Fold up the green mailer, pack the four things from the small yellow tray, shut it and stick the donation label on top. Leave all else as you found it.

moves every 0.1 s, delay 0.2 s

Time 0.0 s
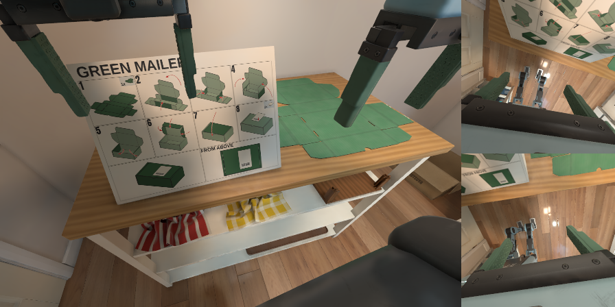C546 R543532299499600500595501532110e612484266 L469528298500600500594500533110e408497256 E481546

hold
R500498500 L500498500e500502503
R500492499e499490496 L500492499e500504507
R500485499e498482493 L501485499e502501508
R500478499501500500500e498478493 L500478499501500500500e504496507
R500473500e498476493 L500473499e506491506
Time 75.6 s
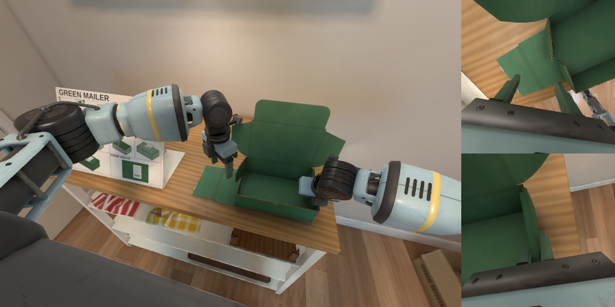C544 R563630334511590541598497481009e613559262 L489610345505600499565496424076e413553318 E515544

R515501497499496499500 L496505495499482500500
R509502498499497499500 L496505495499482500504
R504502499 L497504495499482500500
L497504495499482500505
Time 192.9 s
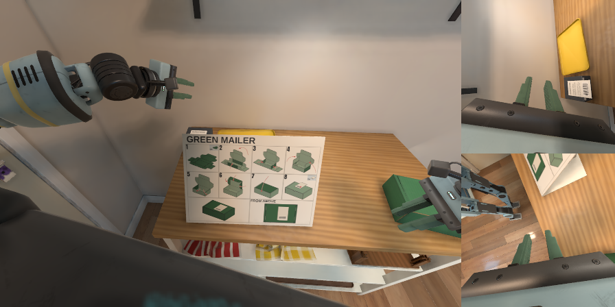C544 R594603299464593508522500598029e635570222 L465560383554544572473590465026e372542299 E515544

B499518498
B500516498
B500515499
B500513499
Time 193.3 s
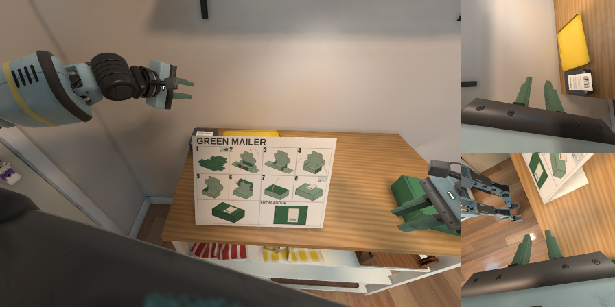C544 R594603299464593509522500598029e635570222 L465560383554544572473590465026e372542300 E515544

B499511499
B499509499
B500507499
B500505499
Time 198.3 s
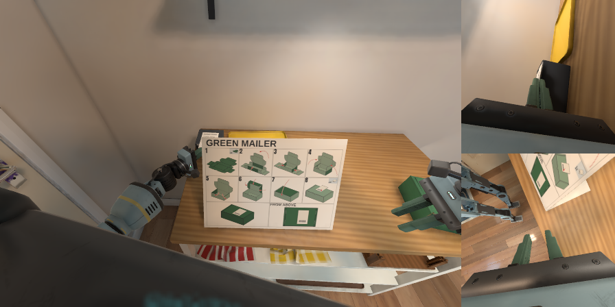C544 R594603299464593508522500598029e635570222 L470628393561500579500600499000e406616279 E515544

L499481504492500501500
L498479504493500501500
L498472506495499501500
L498473506
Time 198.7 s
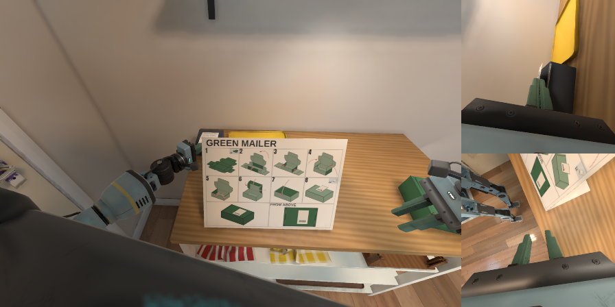C544 R594603299464593508522500598029e635570222 L470620394561509579499599489000e391601290 E515544

L499484503
hold
hold
hold
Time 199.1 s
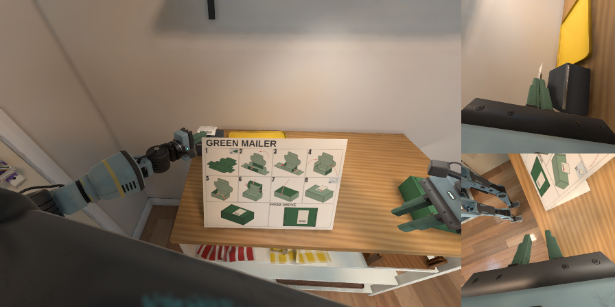C544 R594603299464593508522500598029e635570222 L470611396561512579499599486000e386591295 E515544

L500479501500501500500
L500459501
L499449500500501500500
L499451499
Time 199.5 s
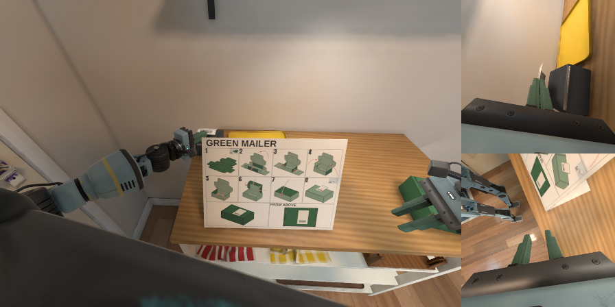C544 R594603299464593508522500598029e635570222 L470605396561511578499599487000e382583298 E515544

L499449500500502500500
L500449500
L500449500
L502449499500502500500
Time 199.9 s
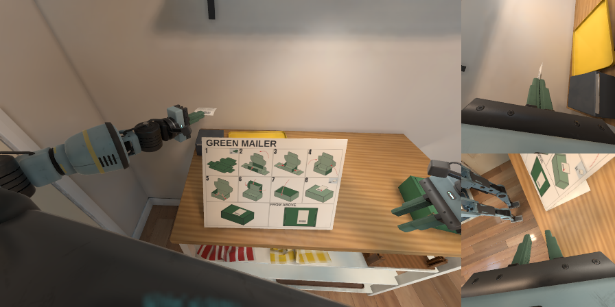C544 R594603299464593508522500598029e635570222 L470583396563511577499599486000e377564302 E515544

L509452493e498459504
L517456486500502499500
L526468478500503500500
L534480471500503500500
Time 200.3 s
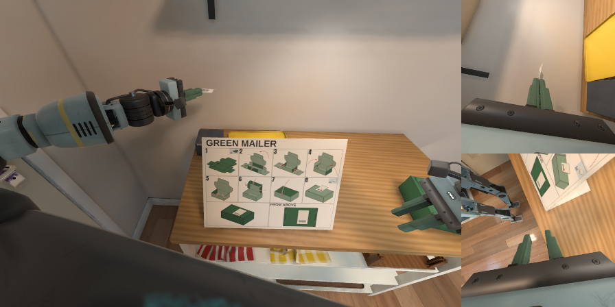C544 R594603299464593508522500598029e635570222 L472561393565511575498599487000e376548304 E515544

L538489467500502500500
L539494467500502500500
L537495469500502500500
L531496473500502500500e515496511
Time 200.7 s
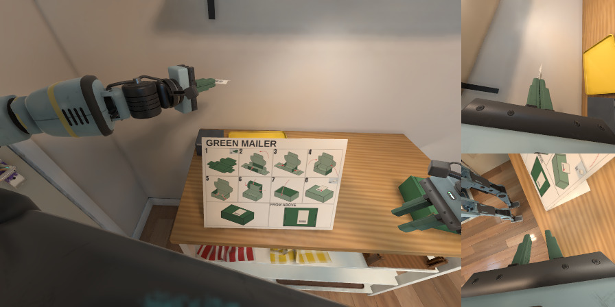C544 R594603299464593508522500598029e635570222 L487553380568511573498599487000e380545308 E515544

L518497483
L506499494
hold
hold
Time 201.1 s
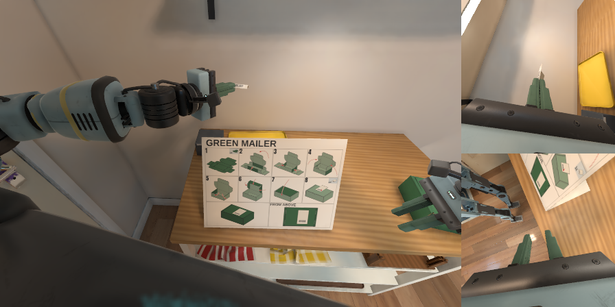C544 R594603299464593509522500598029e634570222 L498552371569511571498599487000e385544311 E515544

hold
hold
hold
B500498500
B500495500
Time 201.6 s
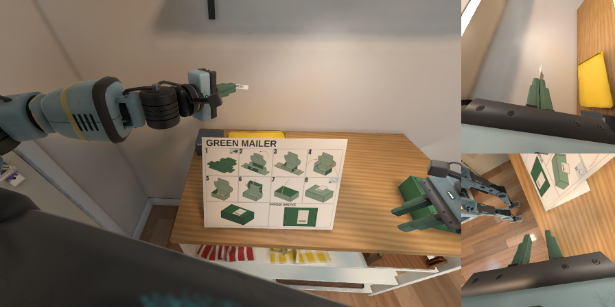C544 R594603299464593508522500598029e634570222 L498552371569511571498599487000e385544311 E515544

B501493500
B501491499
B501489499
B501487499
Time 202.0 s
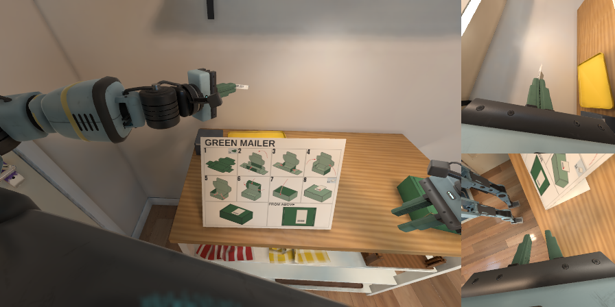C544 R594603299464593509522500598029e635570222 L498552371569511571498599487000e385544311 E515544

B501485499
B502483499
B502481499
B502479499
